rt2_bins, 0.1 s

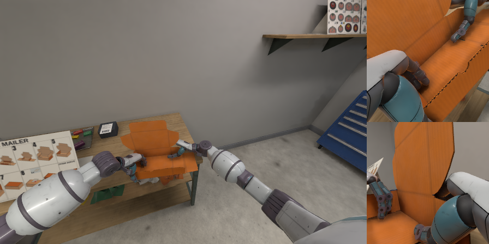R 696 -67 861, -3 82 -57, 75 39 53, 28, tips 33 40 151, 30 89 155, 6 86 155. L 608 121 864, -5 -7 -100, -88 47 1, 85, tips 22 -5 154, 29 -110 155, 6 -112 153. Base. Head -15 37. Camera 144 -23 1535, 77 -21 -60, -26 -97 0

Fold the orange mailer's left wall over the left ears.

0 128 128 128 128 128 128 176 128 128 128 128 128 128 128 128 128 128 128 128 128 128 128 91 127 131 127 128 126 127 128 126 127 128 128 128 128 128
